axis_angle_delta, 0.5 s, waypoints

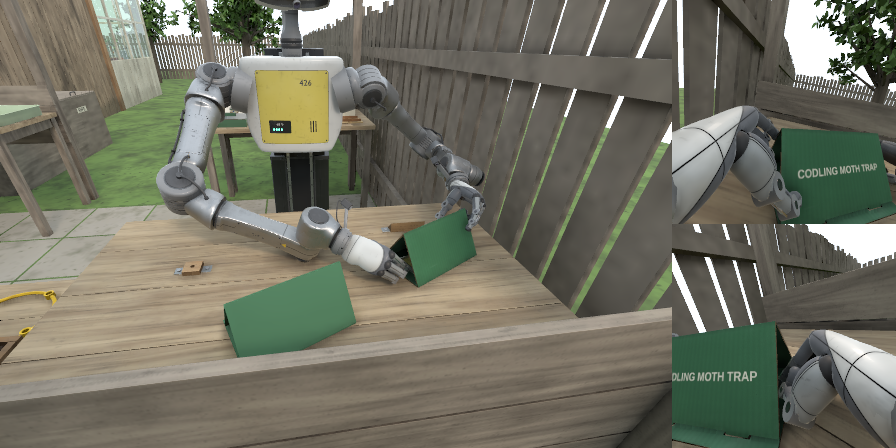R 566 264 13, -18 76 -62, 88 41 24, 0, tips 22 47 87, 18 53 135, 7 47 80, -11 44 71. L 453 425 63, 60 -54 -60, -79 -54 -30, 52, tips 11 -2 131, 16 -92 135, 7 -47 80, -11 -44 71. Base. Camera 1135 63 471, -86 6 -50, 7 100 1

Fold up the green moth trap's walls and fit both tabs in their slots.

right position: 0.5 -1.0 1.8; rotation: -0.88 0.35 -0.33 1.1; thumb: 0.0 0.0 0.0; index: -0.3 1.0 0.2; middle: 0.0 0.0 0.0
left position: -3.8 3.7 4.5; rotation: 0.70 -0.65 -0.30 0.1; gripper: 6.1; thumb: -0.1 0.4 0.3; index: 0.0 -1.1 0.0; middle: 0.0 -0.1 0.0; ring: 0.0 0.0 0.0
base: 0.0 0.0 0.0
